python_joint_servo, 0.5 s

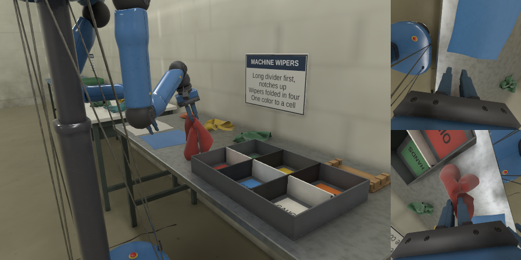R joints -34 -8 127 -11 -106 -42, 374 -66 201, 28 -3 -96, -91 31 -27, 13. L joints -29 -38 129 -10 -74 -60, 268 153 113, 35 -1 -94, 94 -1 35, 22. Torso joints 816. Base. Camera -264 -1117 512, 50 82 -29, 85 -53 -5
right.servo_j([-0.595, -0.145, 2.219, -0.191, -1.854, -0.728])
right.gripper.move(0.013)
left.servo_j([-0.507, -0.656, 2.258, -0.170, -1.291, -1.049])
left.gripper.move(0.022)
torso.move(0.816)
base.move(0.000, 0.000, 0.000)

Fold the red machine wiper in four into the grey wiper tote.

right.servo_j([-0.563, -0.180, 2.276, -0.191, -1.808, -1.026])
right.gripper.move(0.010)
left.servo_j([-0.506, -0.656, 2.258, -0.170, -1.290, -1.050])
